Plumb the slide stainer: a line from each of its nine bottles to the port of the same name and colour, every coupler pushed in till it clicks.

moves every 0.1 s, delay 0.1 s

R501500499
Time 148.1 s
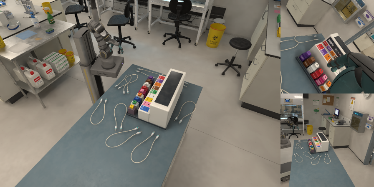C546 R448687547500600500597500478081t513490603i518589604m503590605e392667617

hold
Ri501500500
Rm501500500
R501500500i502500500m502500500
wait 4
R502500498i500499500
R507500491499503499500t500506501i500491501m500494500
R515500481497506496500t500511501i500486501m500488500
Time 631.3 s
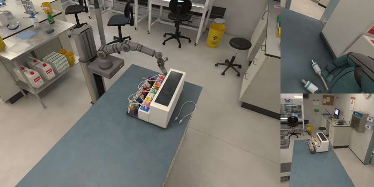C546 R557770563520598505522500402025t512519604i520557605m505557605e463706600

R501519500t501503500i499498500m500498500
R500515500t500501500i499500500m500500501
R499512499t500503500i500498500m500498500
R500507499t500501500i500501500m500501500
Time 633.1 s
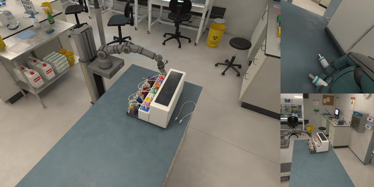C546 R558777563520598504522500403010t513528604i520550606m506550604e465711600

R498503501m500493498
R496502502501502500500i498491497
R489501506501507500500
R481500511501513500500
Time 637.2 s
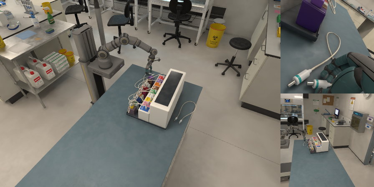C546 R519777586515598485428500431025t513521604i521560605m505556603e459696613

Rt500494500m500512502
Rm500511502
Rm500510503
Rt500501500m500508502
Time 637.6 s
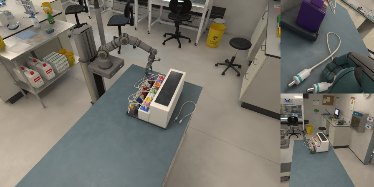C546 R519777586515598485428500431039t513513604i520564605m505563603e459696613

R500501498t500509500i500497500m500500502
R500497498501500500500t501516498i500494499m500496500
R500487499t501518497i500493499m500494500
R500475499t500496500i500502500m500501501
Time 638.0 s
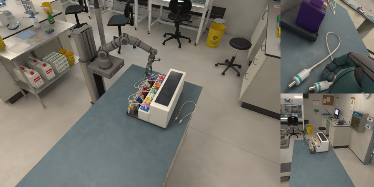C546 R519777586515598485428500431030t513519604i520561605m505563604e459696613

R500460499
R499453499
R500456499
R499465499
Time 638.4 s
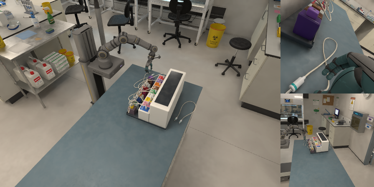C546 R519769586515598485428501431032t513518604i520562605m505563605e456692612

R499479499
R499489499
hold
hold
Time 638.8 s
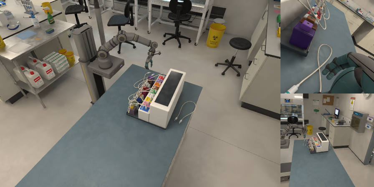C546 R519758586515598485428501431035t513516604i520563605m505563605e454689612

hold
R504499496499496500500t500497500i500502500m500502500
R510498492497490499500
R518496486495481498500
R525494481492473497500
